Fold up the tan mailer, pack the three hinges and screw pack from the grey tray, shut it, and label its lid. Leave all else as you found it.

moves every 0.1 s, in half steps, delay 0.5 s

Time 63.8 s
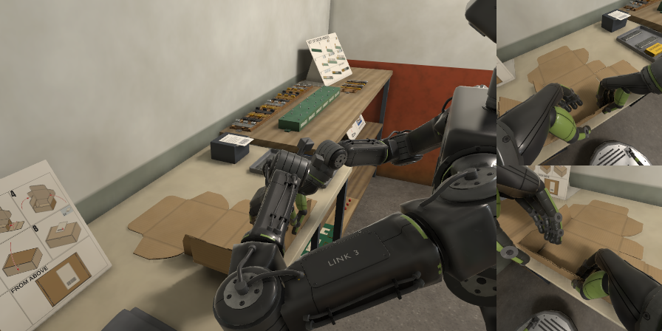C526 R526645451500584445405518527000t518541623i519554624m504554623r488553620l473553608e614614511 L518625436538590522579482441045t515483624i521423626m504423625r488423622l473421609e502593337

L501552493t500496500i500506500m500505500r500505500l500505500
L502550495t500496500i500506500m500505500r500505500l500505500
L502544495500498500500t499496500i500506500m500505500r500505500l500505500
L503526496t499495500i500506500m500505500r500505500l500505500
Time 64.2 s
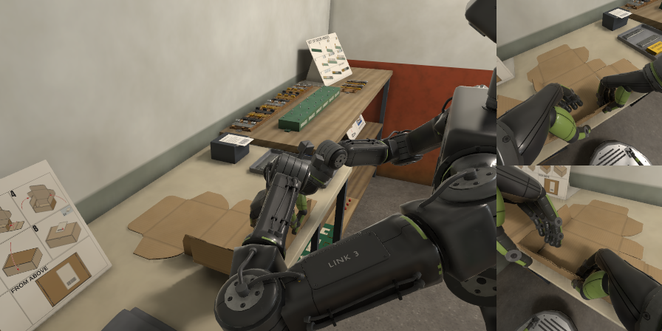C526 R526645451500584445405518527000t518541623i519554624m504554623r488553620l473553608e614614511 L518626436538590522579481442042t515482624i521425626m504425625r488424622l473422609e502594337

Rt499529485i501483492m500494497 Lt500495500i500506500m500505500r500505500l500505500
Lt500495500i500507500m500505500r500505500l500505500
Ri502485493 Lt500495500i500507500m500505500r500505500l500505500
Ri503486494 Lt500495500i500502499m500505500r500505500l500505500
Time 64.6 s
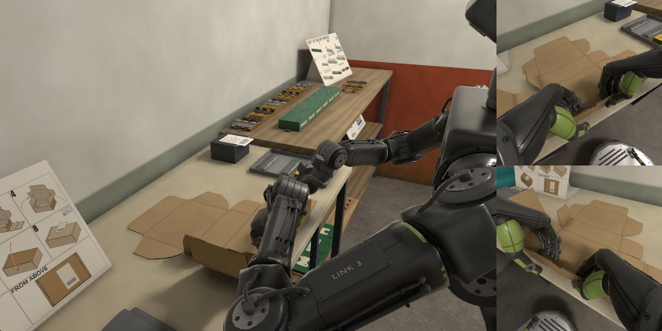C526 R526645451500584445405518527000t518541623i519554624m504554623r488553620l473553608e614614511 L518639435538590523580481443027t516476625i521434626m504432625r488432622l473430609e505599334

Lt500495500i500501499m500506500r500505500l500505500
Rt498529485i501483492 Lt500495500m500506500r500505500l500505500
Lt500495500m500501500r500505500l500505500
Ri502485494 Lt500495500m500500499r500505500l500505500
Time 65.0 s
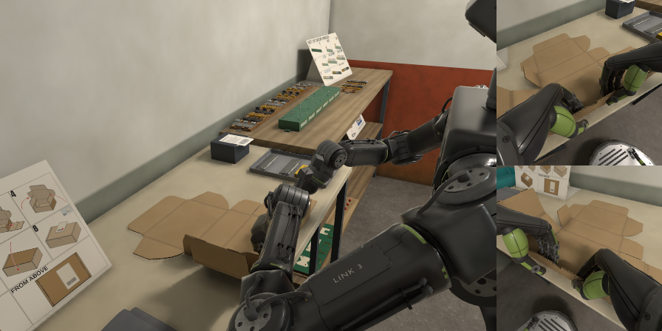C526 R526645451500584445405518527000t518541623i517554624m504554623r488553620l473553608e614614511 L518641435537590523580481443015t515470625i521441626m504439626r488439622l473436609e506601334

Ri503487494 Lt500495500r500501499
Lt500497499i500503499m500503499r500503499
Ri502485493 Lt501487494i500508497m500506498r501504498
R504512503501502497500t498522490i501488495m501495498 L502500499t503475487i499515494m501510496r501505498
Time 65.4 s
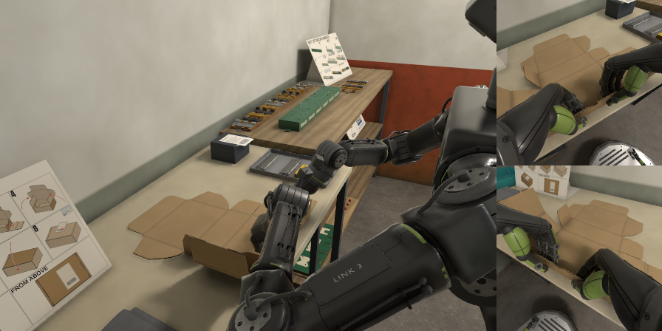C526 R526645451500584445405518527000t518541623i516554624m504554623r488553620l473553608e614614511 L518641435537590523580481443006t515464625i521442626m504443627r488444622l473443609e506601334

R504508503t499508497i500496498m500498499r500499500 L502502499t504468482i499519492m501512494r501507497
R504504503t500499500i499501500m500501500r500501500l500501500 L502504499i499517492
R503500501t500497500i499503500m499504500r500503500l500503500 L502508499r501506498
R505492502t499496499i499505500m500506500r500504500l500506500 L504508498i495515493m500509496
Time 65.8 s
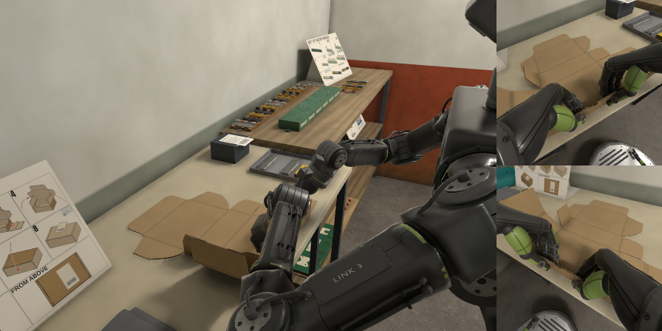C526 R526645451500584445405518527000t518541623i519554624m504554623r488553620l473553608e614614511 L518641435537590523580481443001t515459624i521443625m504443626r487445622l473447609e506601334

R508458503t498481500i500519501m500516501r499518501l499520501 L504508498
R509424505500498500500t497471501i502529501m500527502r500528501l500525502
R521418512504486504500l499523501e497456530
R535432521508472507500i502511500r500515500l500514499e516448537
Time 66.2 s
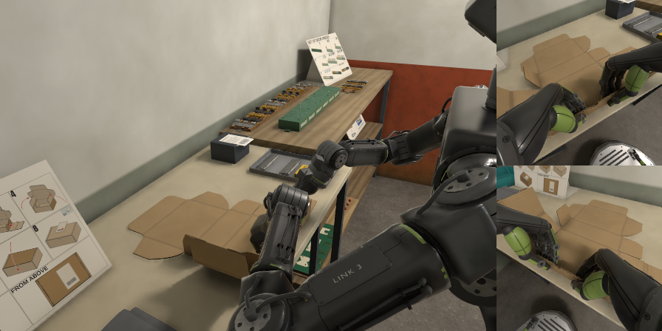C526 R526645451500584446406518527001t519539623i518555624m504555623r488553620l473554608e614614511 L517642435537590523580482443000t516458624i524446624m504445625r488447622l473447609e506601334

R548460530514458511500e540450536
R554486533518446513500i501500500l500503499
R558498536519442515500l500502500
R561500537519442515500
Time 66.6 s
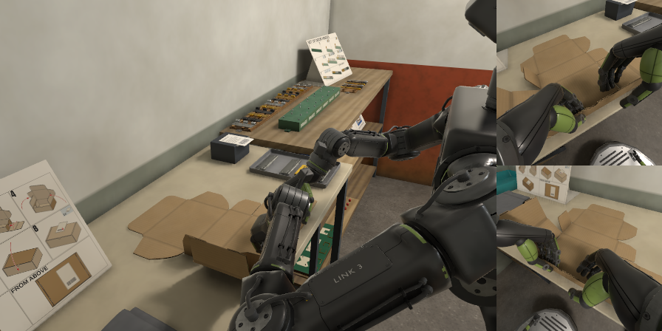C526 R528635452501584446405518526046t516517624i519579625m504577625r487576622l472577610e613611513 L517642435537590523580482443000t516458623i521445624m503445625r488447622l473447609e507601333

R562500536519442515500
R561500537520442517500
R560498535520444517500
R556500532518448513500
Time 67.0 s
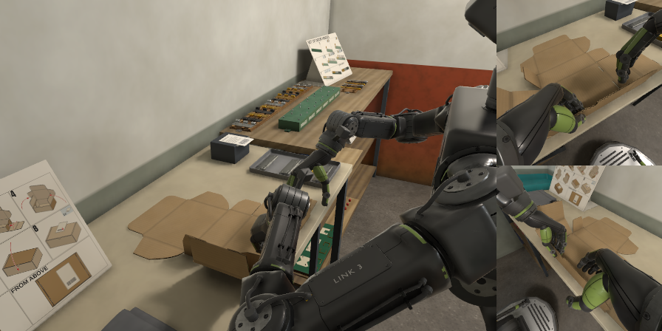C526 R539629459510590458400508495061t515509624i520585625m504585625r487586621l472587609e620601520 L517642435537590523580482443000t515458623i521445624m503445625r488447622l473447609e507601333

R546500526516456510500 Lm502510495
R534500519512468507500
R518500509506482504500
hold
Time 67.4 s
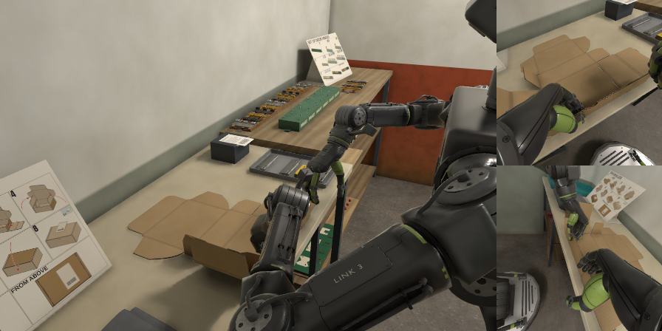C526 R552629468512597477411500454061t515509624i521585625m504585625r487586621l472588609e633591524 L517642435537590523580482443000t515458623i521445624m503445625r488447622l473447609e507601333

R500498500
hold
hold
hold
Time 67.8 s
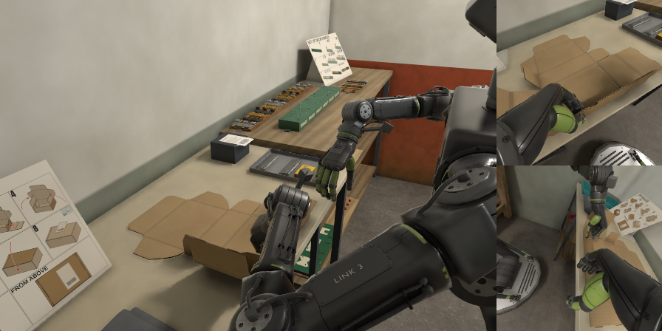C526 R561629474510599490428500430061t515509624i521585625m504585625r487586621l472588609e641584525 L517642435537590523580482443000t516458623i521445624m505445625r488447622l473447609e507601333

hold
R499500498
hold
R499498498
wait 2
R498538496
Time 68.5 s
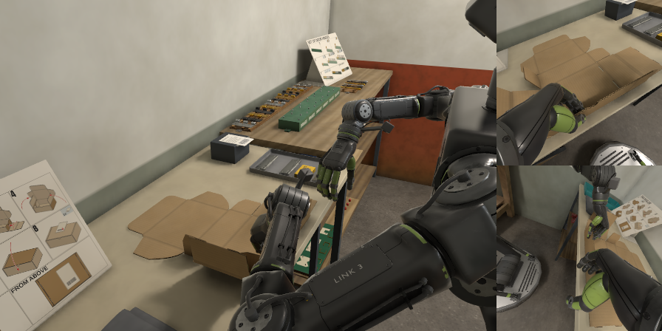C526 R561629474510599490429500430061t515509624i521585625m504585625r487586621l472588609e641584525 L517642435537590523580482443000t516458623i521445624m505445625r488447622l473447609e507601333

R493572495
R477566503
R456542515
R444518526
R436504529
